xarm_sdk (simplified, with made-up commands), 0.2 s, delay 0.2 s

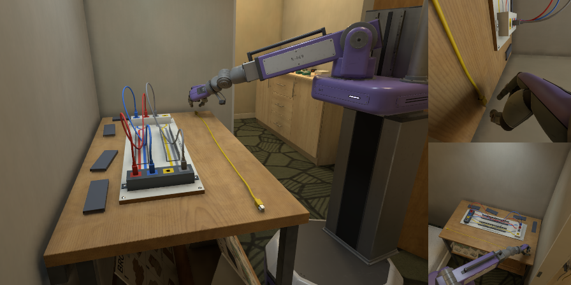R 464 -522 36, -17 -74 -65, 97 -23 0, 10, tips 15 28 122, 15 68 123, 7 37 87, -8 32 78, -18 32 70. Base. Camera 947 765 349, -38 -86 -35, -91 41 0
arm.set_servo_cartesian([464.5, -521.7, 35.5, 179.7, 49.1, 76.3])
arm.set_gripper_position(89)
arm.move_thumb(14.7, 27.5, 121.8)
arm.move_index(15.2, 68.0, 122.5)
arm.move_middle(6.5, 36.5, 86.5)
arm.move_ring(-8.3, 31.5, 78.4)
arm.move_little(-18.2, 32.1, 70.1)
base.move(0.0, 0.0, 0.0)

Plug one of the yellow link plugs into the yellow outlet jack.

arm.set_servo_cartesian([464.2, -519.0, 21.7, 179.8, 49.1, 79.3])
arm.move_thumb(14.9, 27.7, 121.8)
arm.move_index(14.5, 67.8, 122.5)
arm.move_middle(6.5, 36.6, 86.7)
arm.move_ring(-8.3, 31.5, 77.7)
arm.move_little(-17.7, 32.5, 69.9)
base.move(-0.1, -0.2, 0.0)
